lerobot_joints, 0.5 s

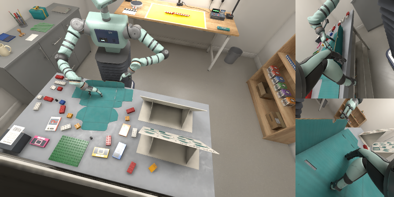R joints 58 34 -47 79 108 -78 -28, 521 -54 813, 1 3 -100, 0 100 3, 81, tips 13 -8 103, 18 89 104, 3 90 105. L joints 25 66 -33 133 83 -67 16, 359 175 840, 0 -1 -100, -47 88 -1, 58, tips 13 -4 105, 18 -74 105, 4 -74 105. Torso joints 219. Base. Camera 1166 348 1741, -57 3 -82, -5 100 7
{"right_j1.pos": 58.1, "right_j2.pos": 34.0, "right_j3.pos": -46.8, "right_j4.pos": 79.0, "right_j5.pos": 107.8, "right_j6.pos": -78.3, "right_j7.pos": -28.1, "right_grip.pos": 100, "right_thumb_x.pos": 13.0, "right_thumb_y.pos": -7.6, "right_thumb_z.pos": 102.7, "right_index_x.pos": 17.8, "right_index_y.pos": 89.4, "right_index_z.pos": 104.1, "right_middle_x.pos": 3.4, "right_middle_y.pos": 90.3, "right_middle_z.pos": 105.3, "left_j1.pos": 25.1, "left_j2.pos": 65.9, "left_j3.pos": -33.0, "left_j4.pos": 133.1, "left_j5.pos": 82.7, "left_j6.pos": -66.9, "left_j7.pos": 15.5, "left_grip.pos": 72, "left_thumb_x.pos": 12.7, "left_thumb_y.pos": -4.0, "left_thumb_z.pos": 104.8, "left_index_x.pos": 17.7, "left_index_y.pos": -74.1, "left_index_z.pos": 105.4, "left_middle_x.pos": 3.7, "left_middle_y.pos": -74.5, "left_middle_z.pos": 105.5, "t1.pos": 219.1, "forward.pos": 0.0, "left.pos": 0.0, "turn_left.pos": 0.0}

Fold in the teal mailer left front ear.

{"right_j1.pos": 57.9, "right_j2.pos": 33.1, "right_j3.pos": -47.2, "right_j4.pos": 77.2, "right_j5.pos": 107.7, "right_j6.pos": -78.5, "right_j7.pos": -29.5, "right_grip.pos": 87, "right_thumb_x.pos": 7.6, "right_thumb_y.pos": -4.5, "right_thumb_z.pos": 102.8, "right_index_x.pos": 17.8, "right_index_y.pos": 89.0, "right_index_z.pos": 104.3, "right_middle_x.pos": 3.4, "right_middle_y.pos": 86.3, "right_middle_z.pos": 107.0, "left_j1.pos": 25.2, "left_j2.pos": 60.0, "left_j3.pos": -33.3, "left_j4.pos": 129.2, "left_j5.pos": 69.2, "left_j6.pos": -71.4, "left_j7.pos": 35.0, "left_grip.pos": 72, "left_thumb_x.pos": 12.8, "left_thumb_y.pos": -3.6, "left_thumb_z.pos": 104.8, "left_index_x.pos": 17.7, "left_index_y.pos": -73.9, "left_index_z.pos": 105.4, "left_middle_x.pos": 3.7, "left_middle_y.pos": -74.4, "left_middle_z.pos": 105.5, "t1.pos": 218.4, "forward.pos": 0.0, "left.pos": 0.1, "turn_left.pos": 0.0}
